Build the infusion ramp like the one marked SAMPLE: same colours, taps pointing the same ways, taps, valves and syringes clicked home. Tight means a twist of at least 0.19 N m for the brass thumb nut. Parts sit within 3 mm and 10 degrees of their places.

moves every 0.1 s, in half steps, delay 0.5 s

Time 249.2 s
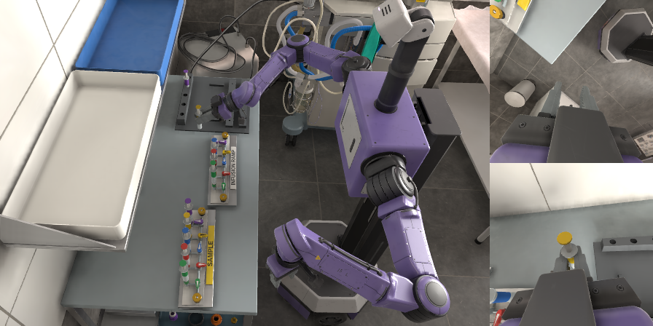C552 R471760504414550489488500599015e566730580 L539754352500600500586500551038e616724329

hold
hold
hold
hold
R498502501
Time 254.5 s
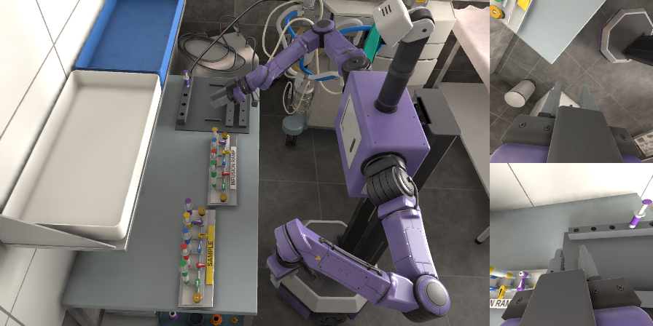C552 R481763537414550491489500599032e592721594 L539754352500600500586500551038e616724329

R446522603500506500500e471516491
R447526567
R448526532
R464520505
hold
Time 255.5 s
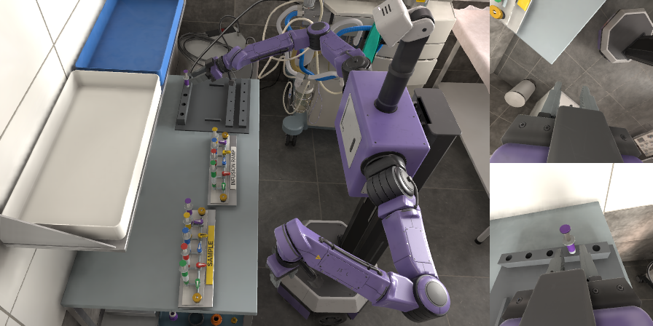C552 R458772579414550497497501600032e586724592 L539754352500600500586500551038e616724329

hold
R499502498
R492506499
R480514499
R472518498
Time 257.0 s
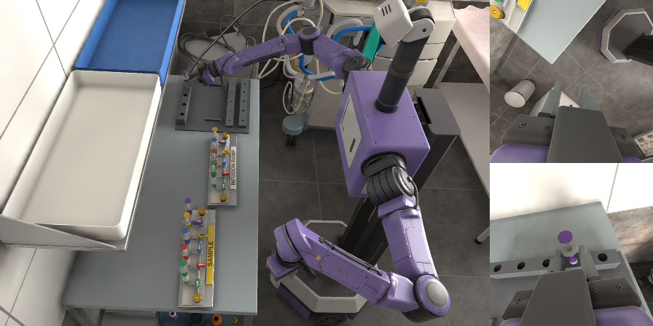C552 R450777578413550498498500600032e578727588 L539754352500600500586500551038e616724329

R500496500
R500482500
R500464500
R503450500
R503440497
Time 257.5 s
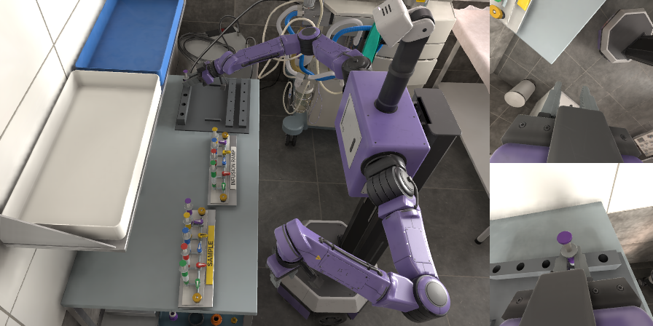C552 R450777578413550498498500600015e578727588 L539754352500600500586500551038e616724329

R507426481500498500500
R515418460
R530436428500496500500
R542466402500494500500
R549490386500492500500
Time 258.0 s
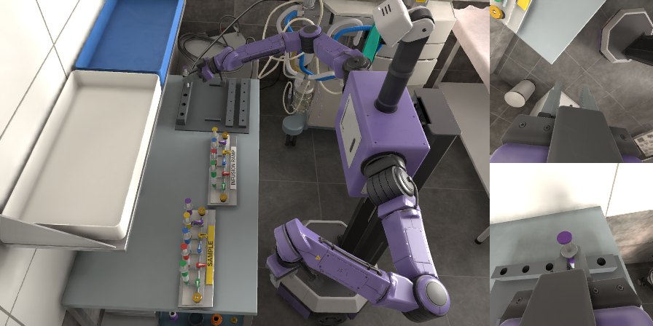C552 R450771578413550498498500600015e579725589 L539754352500600500586500551038e616724329

R550500381499492498500e511508504
R550504381499492498500
R550504381500492500500
R549500380500492500500
R550500381500492500500
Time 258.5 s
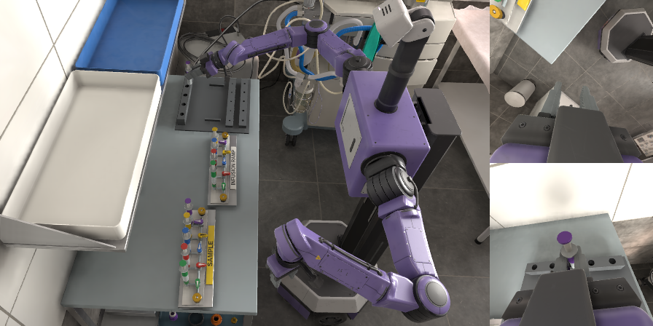C552 R456758565413550496495500600015e583721591 L539754352500600500586500551038e616724329

R550500381
R550502381500494500500
R549502380500492500500e463524479
R550502381500492500500
R550502384500492500500
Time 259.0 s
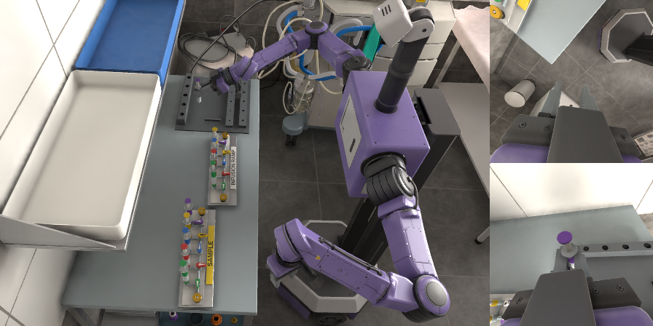C552 R467758539414550491490500599015e584722591 L539754352500600500586500551038e615724329

R547504390500494500500
R535518416500494500500
R522532446
R510530478
hold
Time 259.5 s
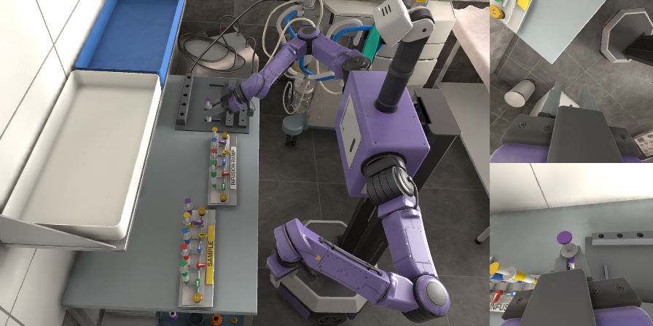C552 R479758512414550486484500599015e577726587 L539754352500600500586500551038e616724329

hold
hold
hold
R500502500
R498504501
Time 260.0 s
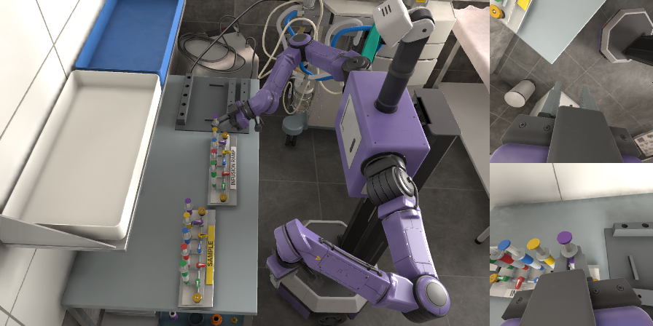C552 R485763497415550484481500598015e569730582 L539754352500600500586500551038e616724329

R500508500
R500510500
R500512500
R500514500
R500510500
hold
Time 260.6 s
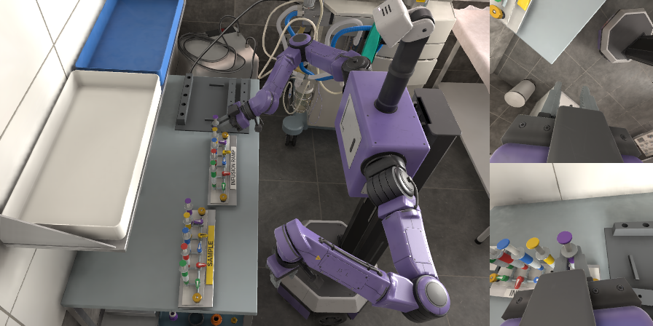C552 R485763498415550484481500598015e569730582 L539754352500600500586500551038e616724329

hold
R497520500499500496500
R493534498500500494500
R493538498502500493500
hold
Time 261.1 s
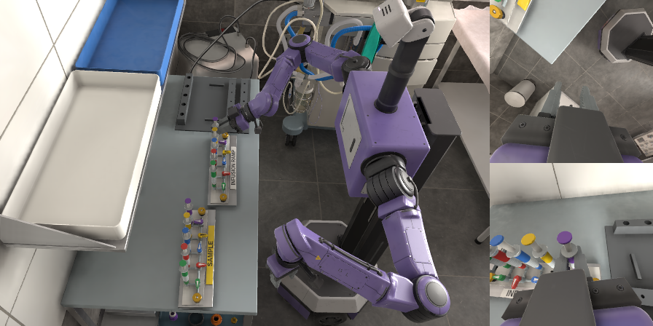C552 R485765498415550484481500598015e569731581 L539754352500600500586500551038e616724329

hold
hold
hold
R493532501
R496518501498500494500
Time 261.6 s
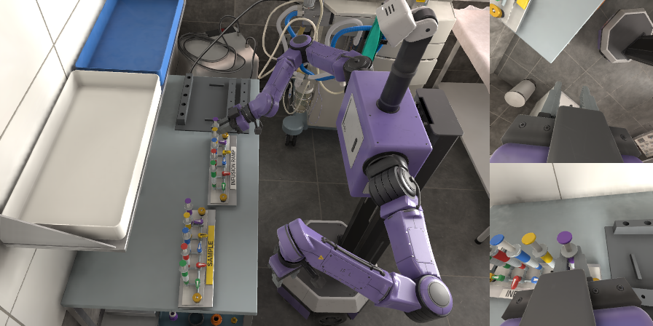C552 R485766497414549484482499598015e568732581 L540753352499600500586501551038e616724329

R498502501497500497500
R500498500
R500498500
hold
hold
hold
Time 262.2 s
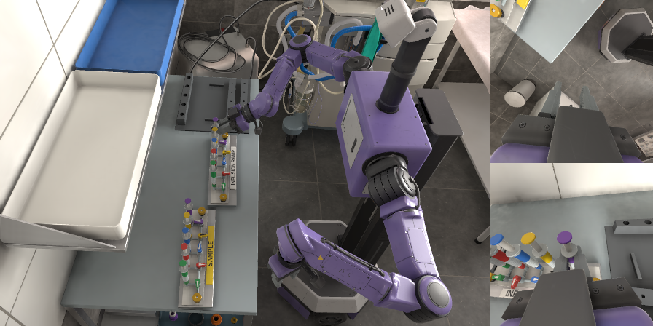C552 R485766497415550484482500598015e568731581 L540754352499600500586501551038e616724329

R500498500500500500512
hold
hold
hold
R503498500
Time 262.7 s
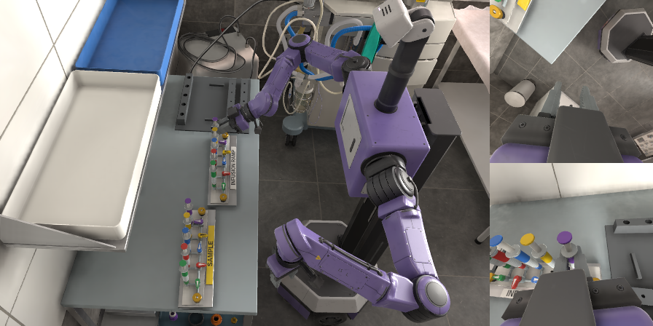C552 R485766498415550484482500598015e569731581 L539754352500600500586500551038e616724329

R518490503
R535480507
R549470513e532492525
R551466525
R536462551
R516460579
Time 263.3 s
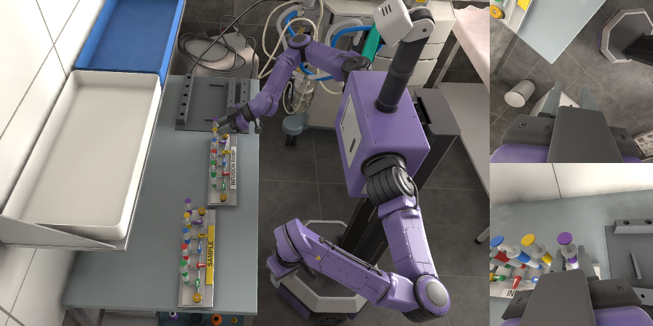C552 R485765498415550484482500598027e569731581 L539754352500600500586500551038e616724329

R503458598
R500460603
R500464591
R498470571
R499484541
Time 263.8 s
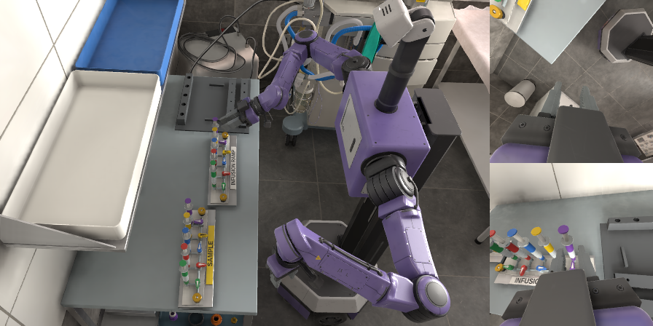C552 R494759502415550484482500598027e576728587 L539754352500600500586500551038e616724329

hold
hold
hold
R500500500
hold
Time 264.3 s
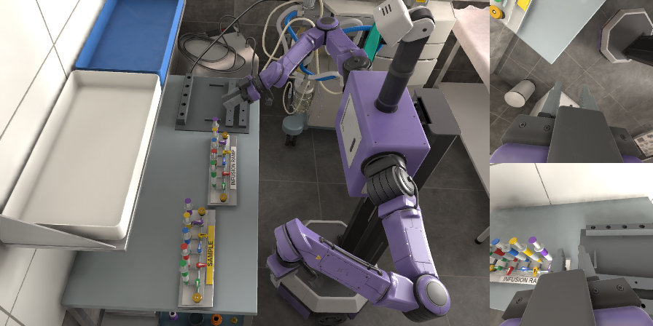C552 R494751522415550484482501598027e595718595 L539754352500600500586500551038e616724329

hold
hold
hold
hold
hold
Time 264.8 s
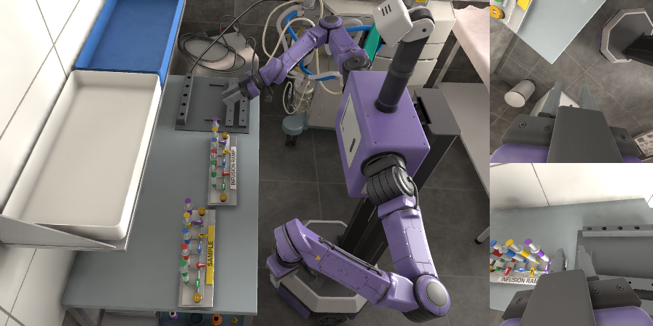C552 R494750524415550484482500598027e597718595 L539754352500600500586500551038e616724329

hold
hold
hold
hold
hold
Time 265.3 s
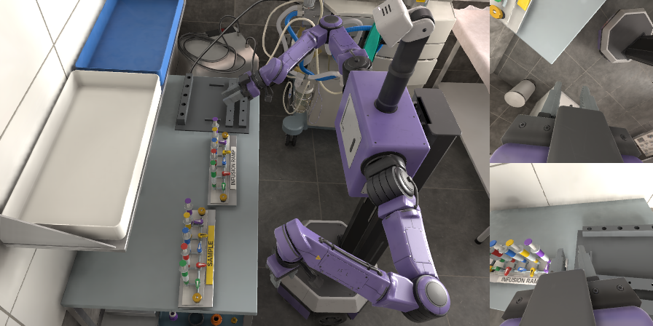C552 R494750524415550484482500598027e597718595 L539754352500600500586500551038e616724329

done
